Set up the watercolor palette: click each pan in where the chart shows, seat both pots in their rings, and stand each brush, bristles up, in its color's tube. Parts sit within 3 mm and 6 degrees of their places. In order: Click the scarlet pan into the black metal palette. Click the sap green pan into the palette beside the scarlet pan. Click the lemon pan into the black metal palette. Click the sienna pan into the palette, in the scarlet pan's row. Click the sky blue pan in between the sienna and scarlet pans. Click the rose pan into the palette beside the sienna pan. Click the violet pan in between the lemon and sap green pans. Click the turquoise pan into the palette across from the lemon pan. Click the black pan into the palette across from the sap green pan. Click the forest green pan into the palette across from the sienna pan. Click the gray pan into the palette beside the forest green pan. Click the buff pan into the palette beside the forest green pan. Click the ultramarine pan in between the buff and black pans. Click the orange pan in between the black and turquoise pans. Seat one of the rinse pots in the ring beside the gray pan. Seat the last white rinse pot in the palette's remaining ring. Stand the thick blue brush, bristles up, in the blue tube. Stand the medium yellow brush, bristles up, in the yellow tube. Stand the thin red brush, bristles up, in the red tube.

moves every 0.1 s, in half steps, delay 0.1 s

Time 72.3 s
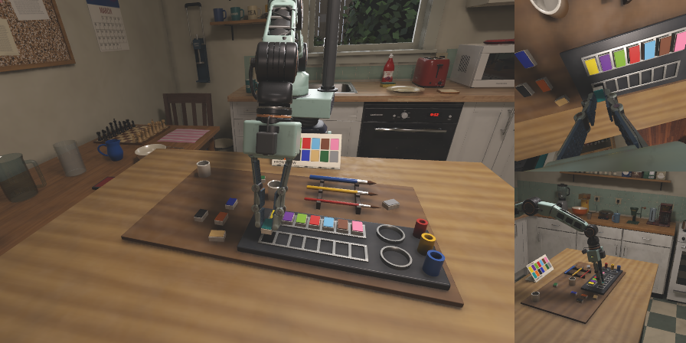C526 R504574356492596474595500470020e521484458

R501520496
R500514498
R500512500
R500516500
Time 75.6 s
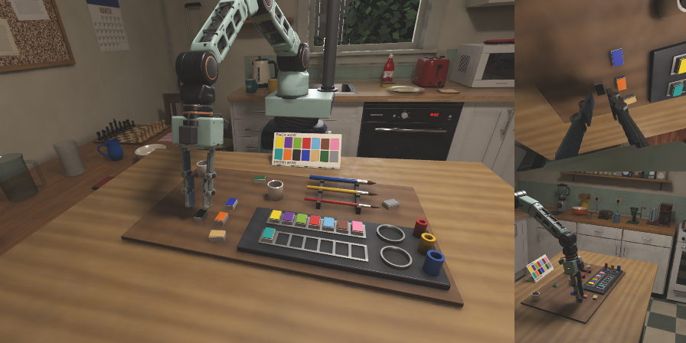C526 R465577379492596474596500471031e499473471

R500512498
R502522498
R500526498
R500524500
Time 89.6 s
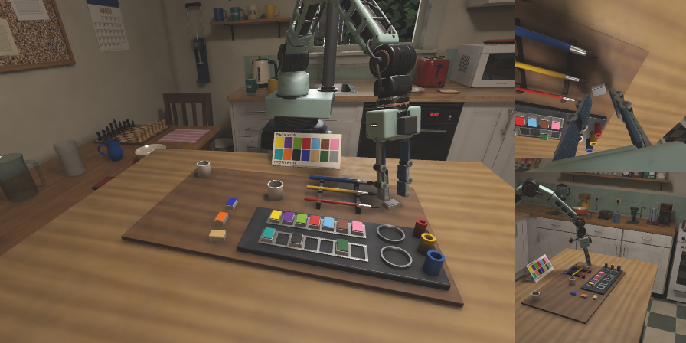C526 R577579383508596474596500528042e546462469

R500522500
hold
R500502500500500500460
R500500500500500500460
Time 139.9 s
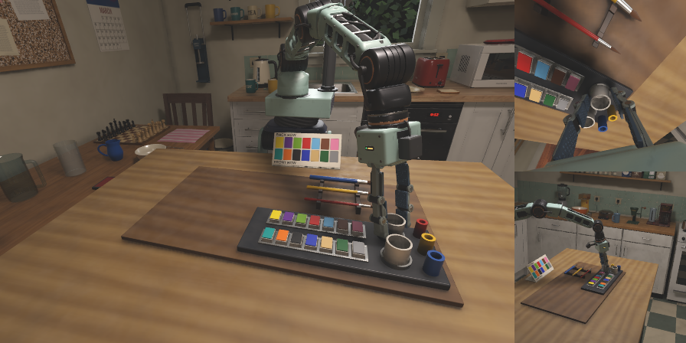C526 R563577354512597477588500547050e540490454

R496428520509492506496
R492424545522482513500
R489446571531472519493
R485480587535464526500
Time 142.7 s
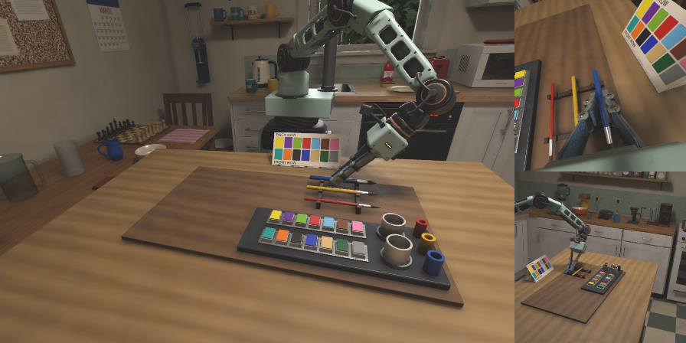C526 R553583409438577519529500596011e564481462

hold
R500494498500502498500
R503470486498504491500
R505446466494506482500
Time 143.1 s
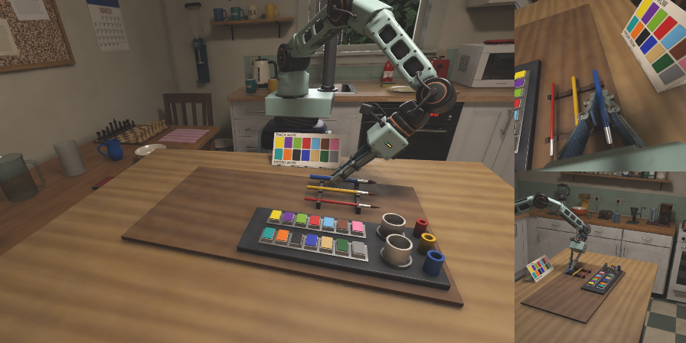C526 R553582409440577519530500595011e564481462

R512438437487512464500
R517446412481518449500
R520456398477520444500
R522460392474520443500
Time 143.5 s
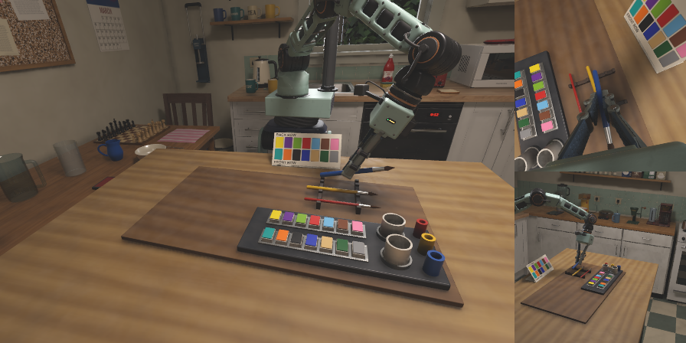C526 R557568391471595513541500591011e550476461

R524464393470520442500
R521464394467520444500
R522462392465520445500
R524462391463520447500
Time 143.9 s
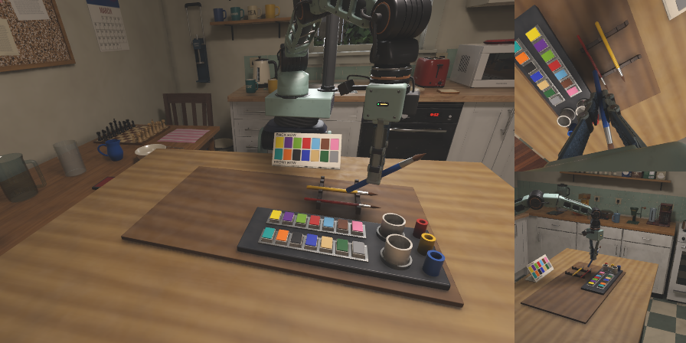C526 R561561371508600496553500585011e539478459

R524462393462520449500
R522460390460520448500
R522468392458520450500
R519480396457520454500
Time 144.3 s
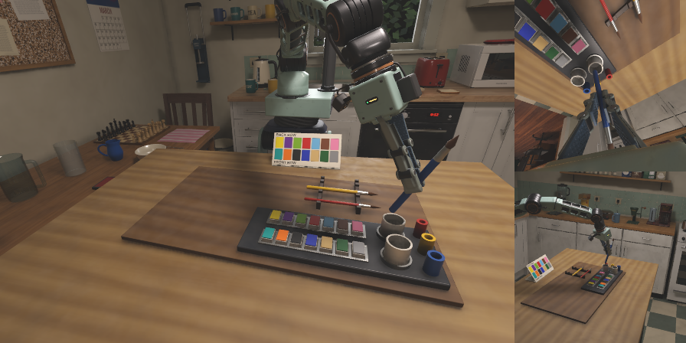C526 R566552348540585467564500577011e527481458

R514510419465516464500
R509536449476512476500
R505530477
R501514494497502497500
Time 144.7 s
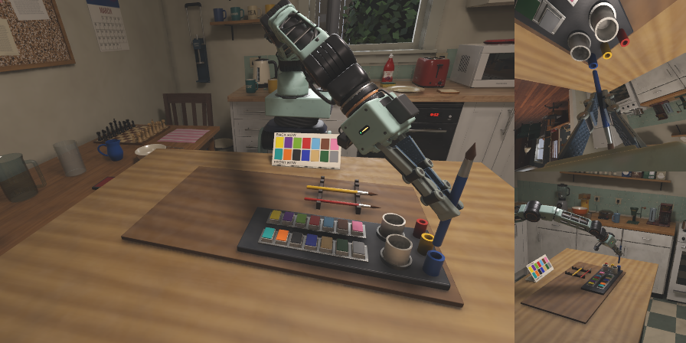C526 R568555333553565446572500570011e518490456

hold
hold
R502502500
hold
R502500500
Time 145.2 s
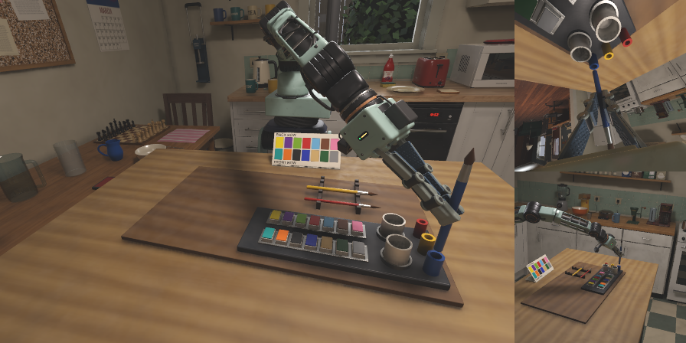C526 R568555333553564445572500570011e517491456

R504500501
hold
hold
hold
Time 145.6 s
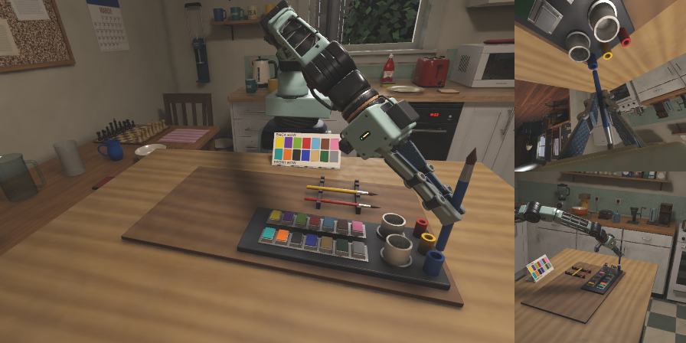C526 R569555333553564445572500570011e517491456

R498510500
R498518500
R498520500
R500514500
R500514500
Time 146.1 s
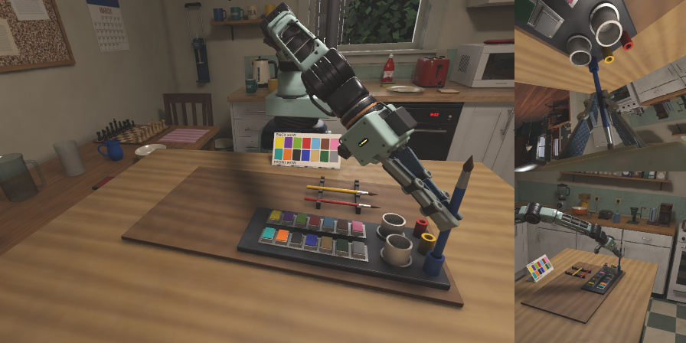C526 R569558333553564445572500570011e517493455

R500518500
hold
R500504500
hold
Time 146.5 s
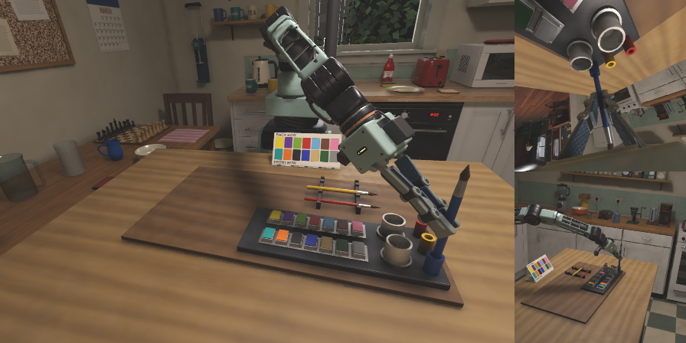C526 R569561333553564445572500570011e517495455

hold
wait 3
R498500500
hold
hold
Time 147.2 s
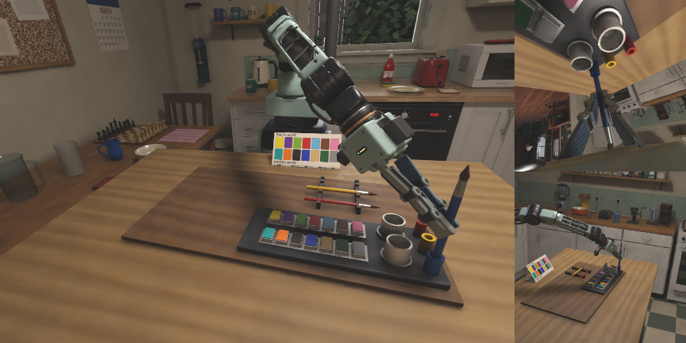C526 R568561333553564445572500570011e517495455

hold
R500516500
R500532500
R500534500
R500522500
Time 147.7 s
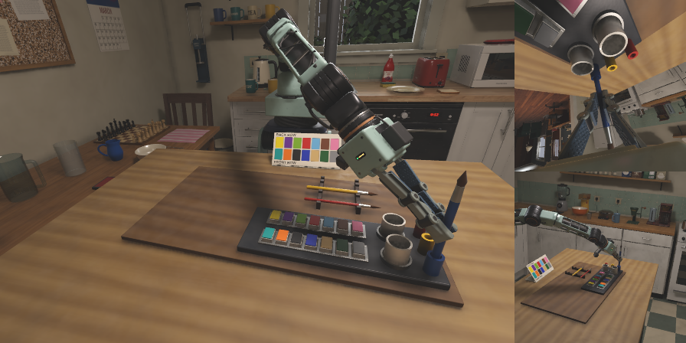C526 R568565333553565445572500570011e517497455

R500510502
R500506500500500500513
hold
hold
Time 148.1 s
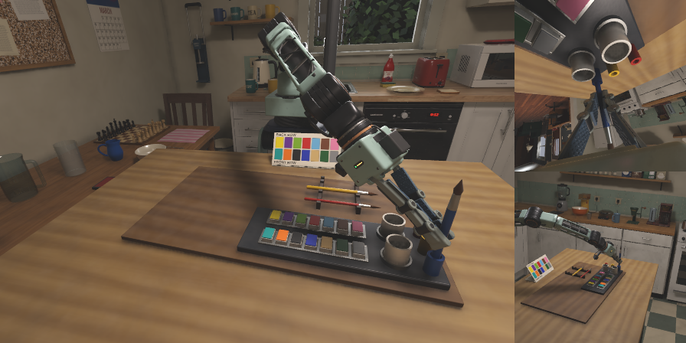C526 R568567333553564445572500570011e516498454

hold
R497496505
R482486525503498505500
R465474550510496510500
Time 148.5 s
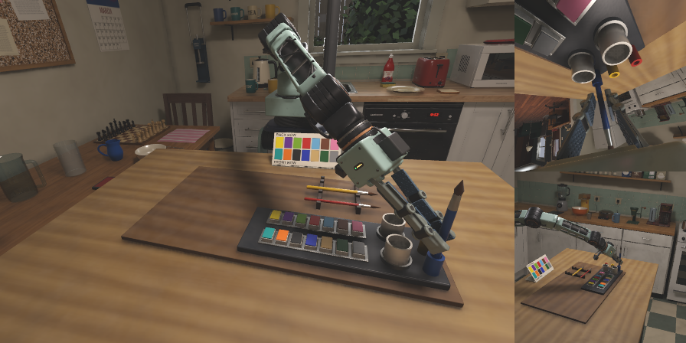C526 R568568333553564445572500570024e516498454

R457478577524490524500
R460492591535482536500
R470504592541480546500
R478510583543480548500
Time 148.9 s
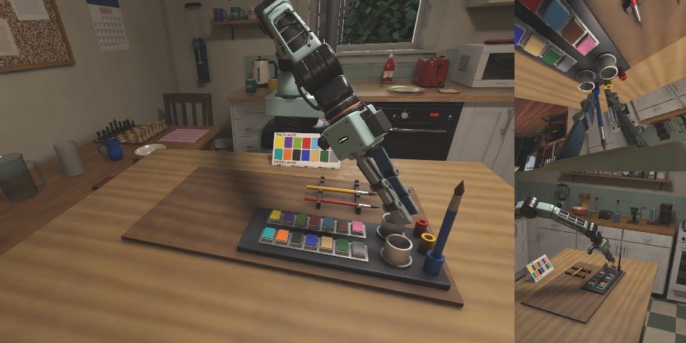C526 R560564348545580459566501575024e516483459

R481514578540480552500
R483516576537480553500
R483514578535480555500
R483514576533480554500
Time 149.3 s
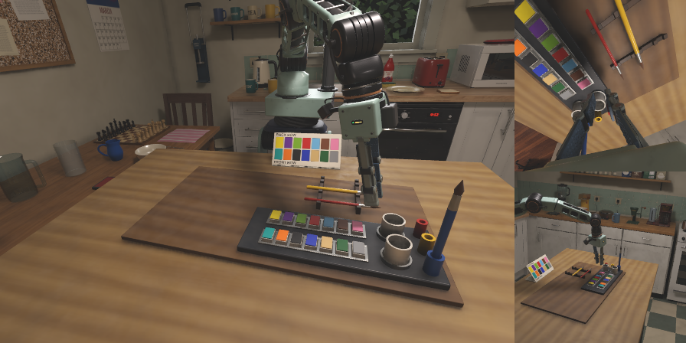C526 R555567365515598490554500584024e532481458

R483514576533480556500
R483514576530480558497
R485514577528480559500
R484516574524480558500
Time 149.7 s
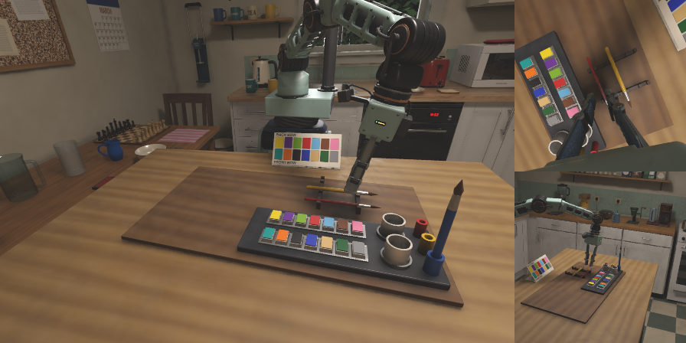C526 R552570381475596511542500591024e548484457

R486522563519484551500
R490524547514488538500
R494516525507494522500
hold
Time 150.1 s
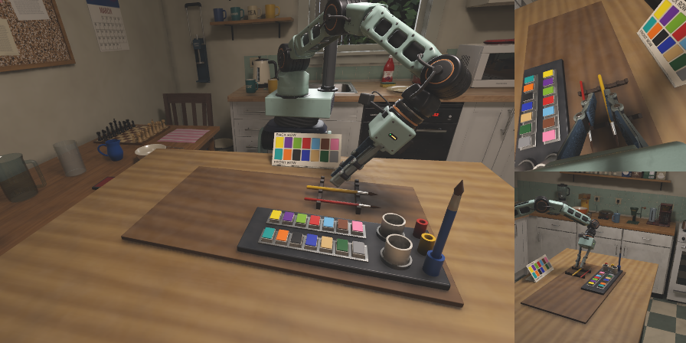C526 R549574395441579518530500595021e562488459

hold
hold
R502514500
R502528502
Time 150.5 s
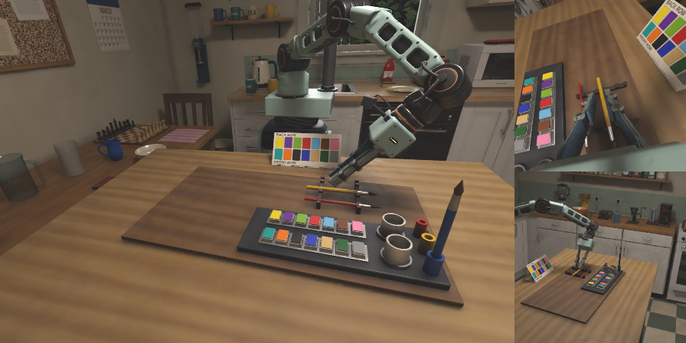C526 R548575396439577519530501595021e563489459

R502538502
R500538500
R500526500
R500508500500500500479
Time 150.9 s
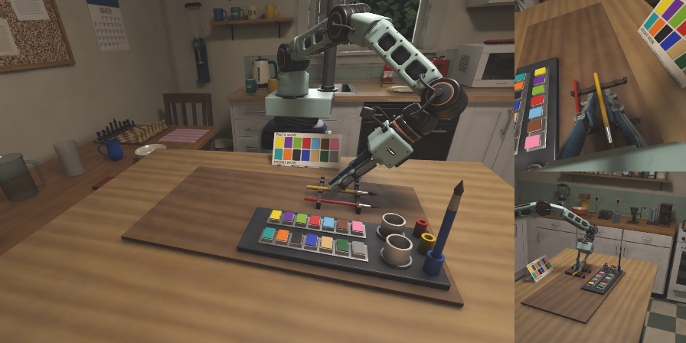C526 R549582396439577519530500595021e564493458

R500500500
hold
hold
hold
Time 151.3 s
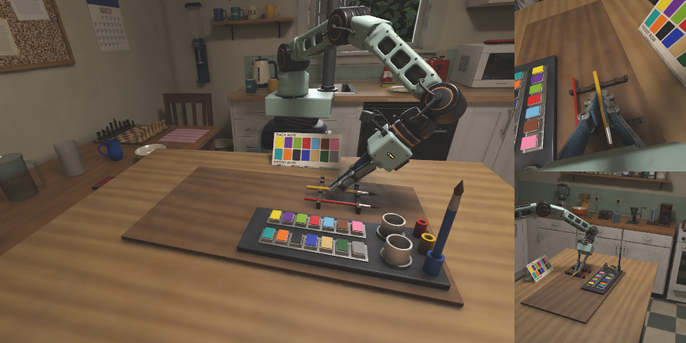C526 R549583396439577519530500595009e564494457

hold
R500496498500500498500
R507476485497502487500
R513456470491504476500
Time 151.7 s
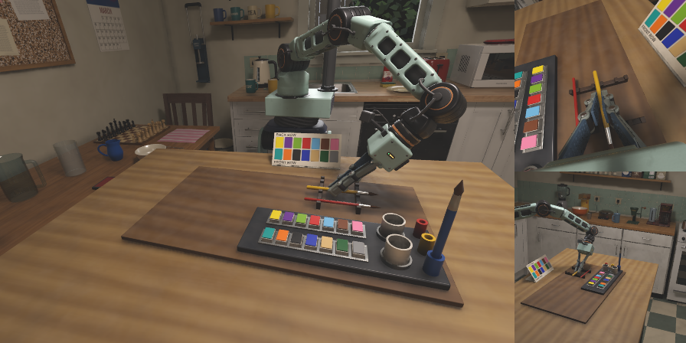C526 R549583396439577519530500595008e564493457

R521448451486506460500
R526450436483508447500
R530454429480510442500
R530458429478510442500
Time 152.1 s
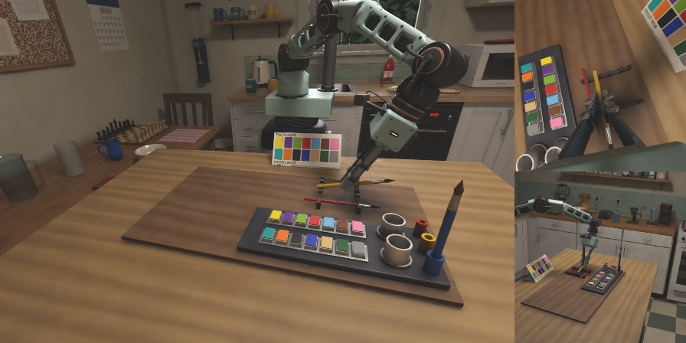C526 R553573386463592513534500594008e554485457

R532458427476510443500
R532458427474510443500
R532458427474510443500
R530458427474510443500
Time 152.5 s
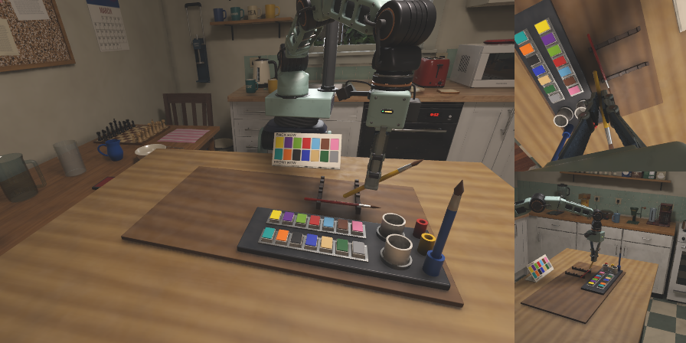C526 R560563371504600498541500591008e539482457

R530458427472510443500
R530460429469510444500
R532468429469510446500
R529480431470510448500
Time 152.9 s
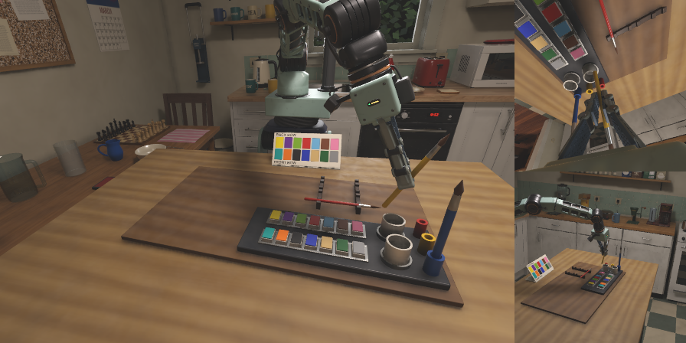C526 R566554355543587477547500588008e525482458

R522508445476508458500
R514530466484506472500
R510528484
R503512495
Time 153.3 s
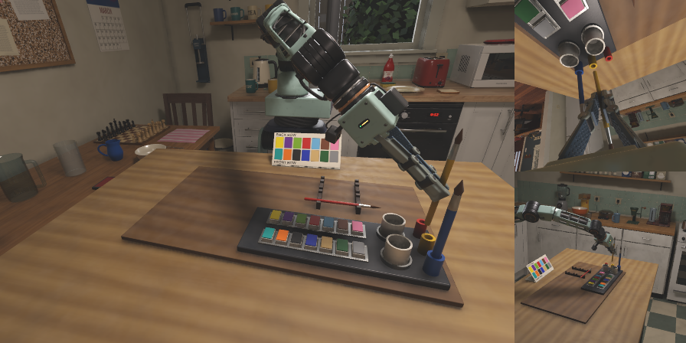C526 R571554344564566461552500586008e514491457

R502502500500500500500
hold
hold
hold
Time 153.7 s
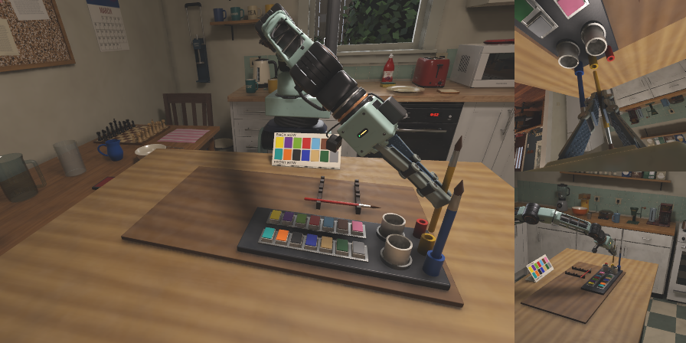C526 R571555343565565460552500585008e514493456

R502510500
R502520500
R502520500
R502516502
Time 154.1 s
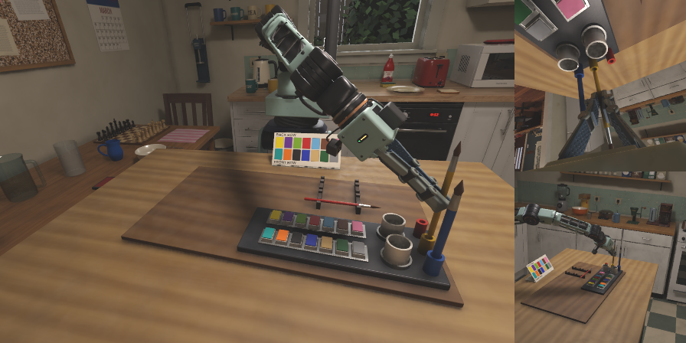C526 R571558343565565460552500585008e514494456

R500516502
R500518500
R500512500
hold
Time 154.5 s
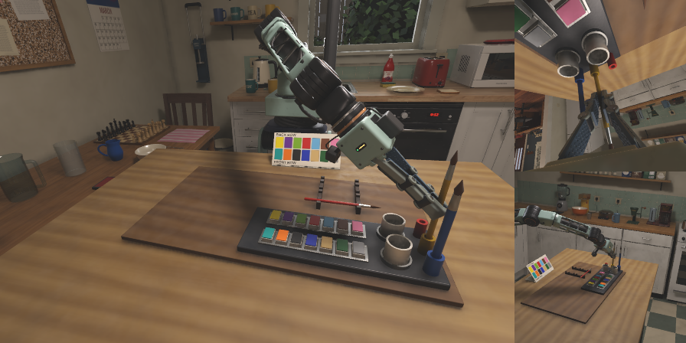C526 R571562343565565460552500585008e513496456

hold
R500518500
R500534500
R500534500
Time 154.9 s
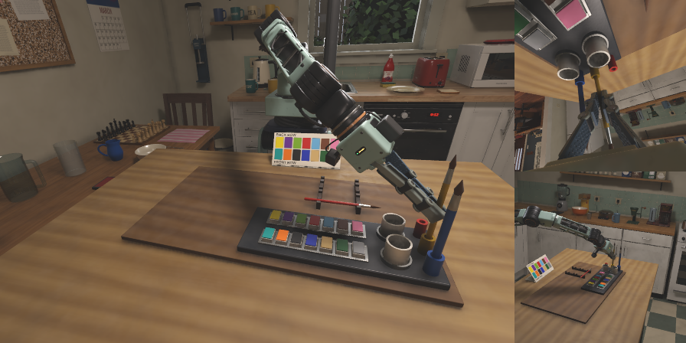C526 R571564343565565460552500585008e513497455

R500520500
R502510500
R502506500500500500513
hold
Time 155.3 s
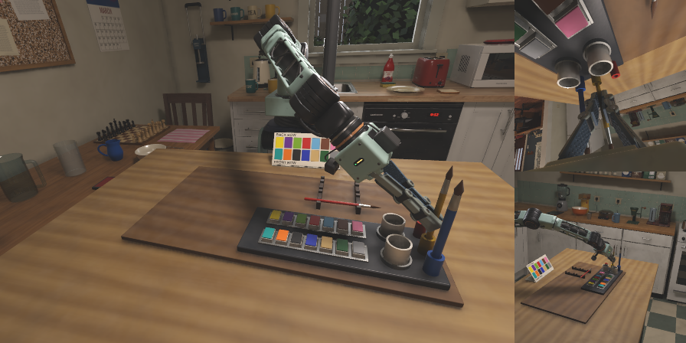C526 R571567343565564460552500585008e513499455

hold
hold
R495496503
R474484515
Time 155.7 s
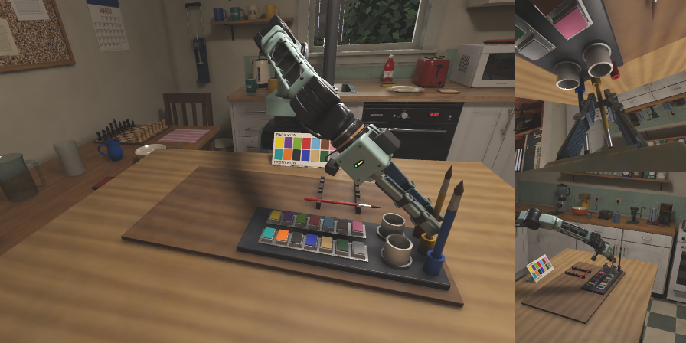C526 R572568343565564460552500585021e513500455

R452472532503500505500
R442476551513494523500
R447492564526488542500
R459506565531488554500
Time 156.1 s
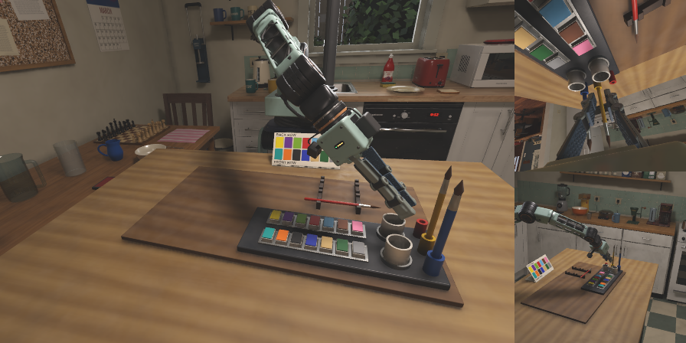C526 R561564352558574466550500587021e509490459

R464514562531488556500
R467516558528488557500
R467518556528486559500
R471516557528486559500
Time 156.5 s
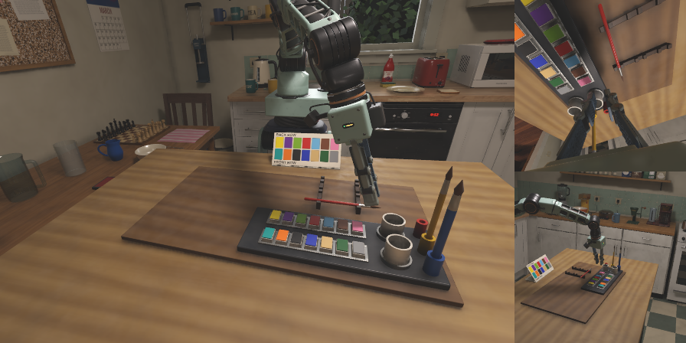C526 R554567365525596488542501591021e523481459

R471516557526488561500
R469516557524488560500
R472518555522488558500
R476524544518490549500
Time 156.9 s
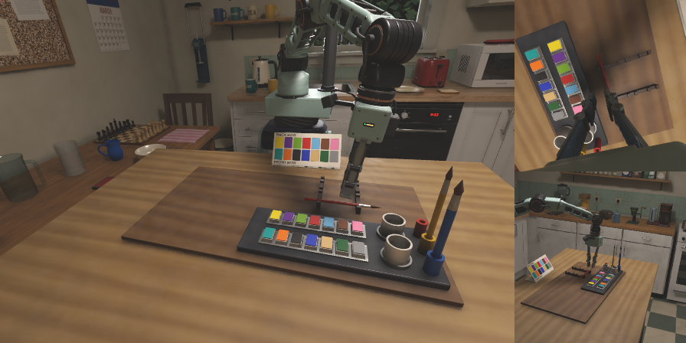C526 R547570377483598506533500594021e541482457

R483526531512492537500
R490518516508496520500
hold
R500500500500500502500
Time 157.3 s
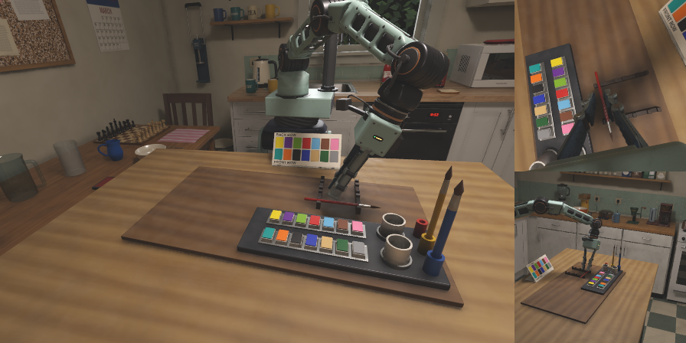C526 R544575383461591512529500596021e551487456

hold
hold
R502514500
R502526502
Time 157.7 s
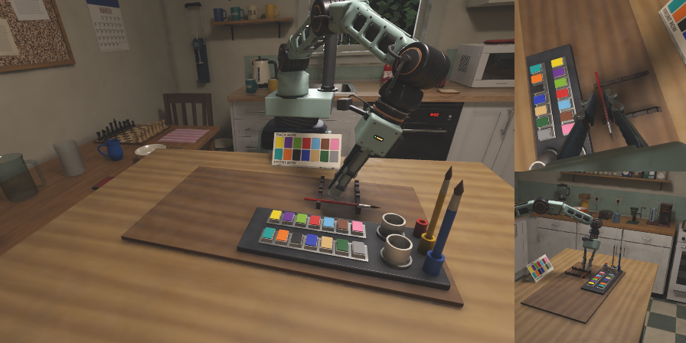C526 R544575383461591512529500596021e551487456

R502538502
R500538500
R500524500
R500508500500500500479
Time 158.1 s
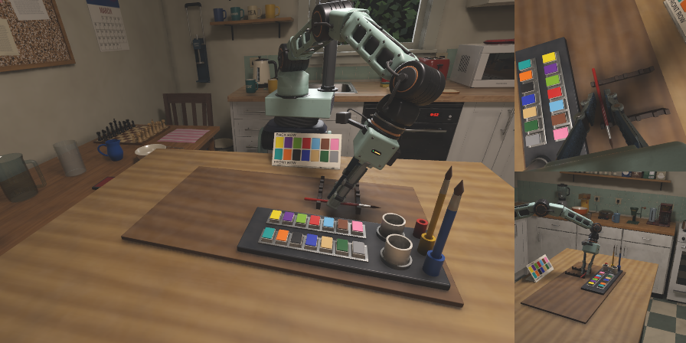C526 R544583383461591512529500596021e552490455

hold
hold
hold
hold
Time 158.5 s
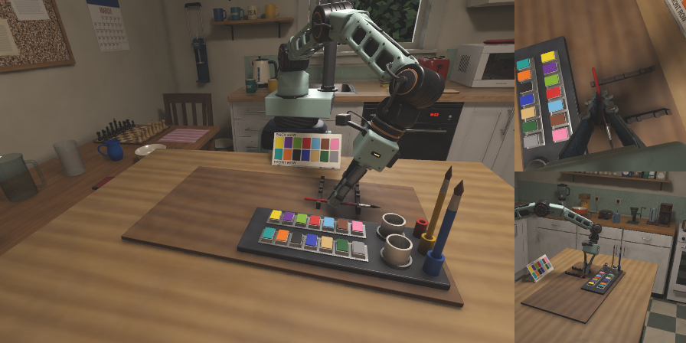C526 R544583383461591512529500596006e552491455

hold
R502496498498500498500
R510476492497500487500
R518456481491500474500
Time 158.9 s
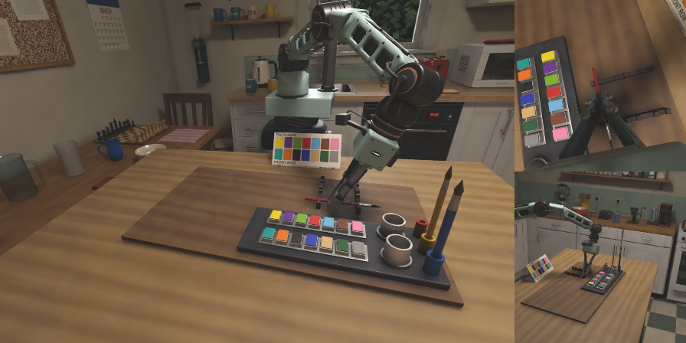C526 R545582383462592511529500596005e551490455

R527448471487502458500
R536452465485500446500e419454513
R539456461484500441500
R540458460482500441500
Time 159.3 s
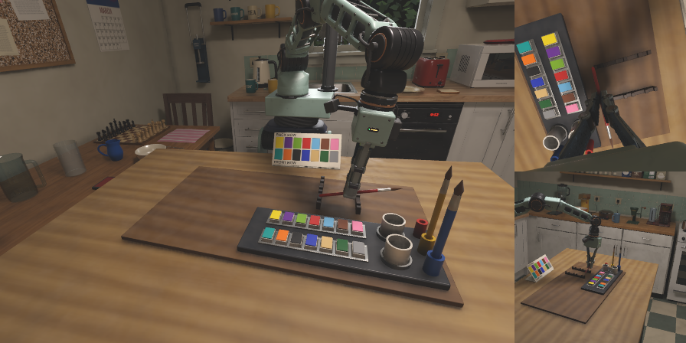C526 R551572376494600502529500596007e540481457

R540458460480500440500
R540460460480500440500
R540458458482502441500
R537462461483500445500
